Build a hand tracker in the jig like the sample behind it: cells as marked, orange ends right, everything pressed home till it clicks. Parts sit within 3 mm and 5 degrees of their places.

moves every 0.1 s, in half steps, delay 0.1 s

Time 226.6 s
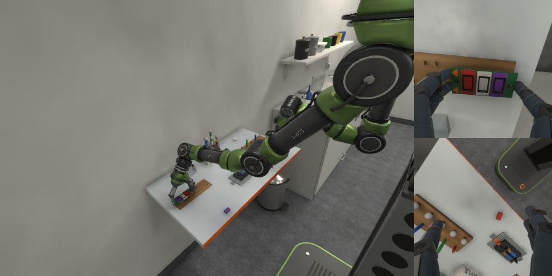C531 R590652487500600500508500400126t500425646i512574647m488574647e663624431 L456681423499600500428500430097t500558645i512444647m488444647e538606386

L554454523501500502500
L578460537502500503500
L604474549502500503500
L628488558503500505500
L644496567505500504500
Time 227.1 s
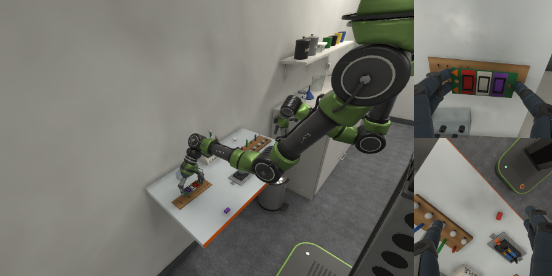C531 R590651487500600500508500400126t500425646i512574647m488574647e663624431 L472674431497600502428499430097t500558645i512444647m488444647e550613384

L653498570505500504500
L656498573507500503500
L655500571506502501500
L648500569507502500500
L638500566507500500500
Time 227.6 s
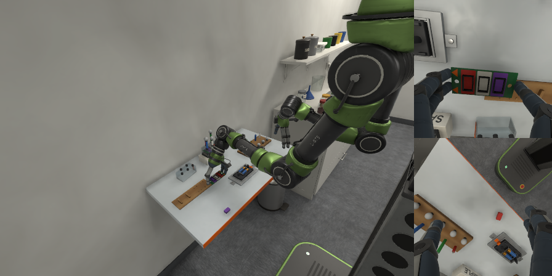C531 R590652487500600500508500400126t500425646i512574647m488574647e663624431 L503674446494600506428499431097t500558645i512444647m488444647e565618382

L626498559507500500500
L615500553506500498500
L601498545
L588498540498500494500
L574498535491500491500
